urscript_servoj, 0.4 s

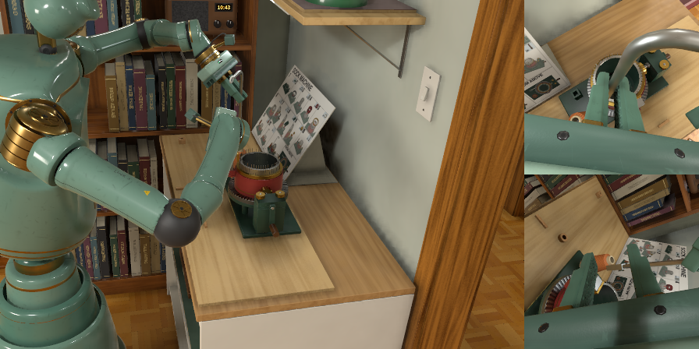R joints 73 32 -64 106 118 -54 86, 464 53 282, -4 92 -39, 28 38 88, 34. L joints 102 50 -77 121 91 -82 -127, 545 138 342, 62 -33 -71, -63 -75 -20, 8. Torso joints 285. Base. Camera 282 -1269 882, 20 85 -48, 98 -20 6
servoj([1.2672, 0.5549, -1.1202, 1.8529, 2.0668, -0.9405, 1.4959]) # right
rq_move(176) # right
servoj([1.7838, 0.8812, -1.3451, 2.1116, 1.5940, -1.4299, -2.2094]) # left
rq_move(236) # left
set_torso([0.285])
set_base([0.000, 0.000, 0.0000])

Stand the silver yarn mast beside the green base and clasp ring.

servoj([1.1663, 0.5575, -1.1070, 2.0375, 1.4395, -0.8136, 1.1444]) # right
servoj([1.6823, 0.8636, -1.3640, 1.9231, 1.3396, -1.3851, -1.9547]) # left
rq_move(254) # left
set_base([0.000, 0.000, 0.0002])
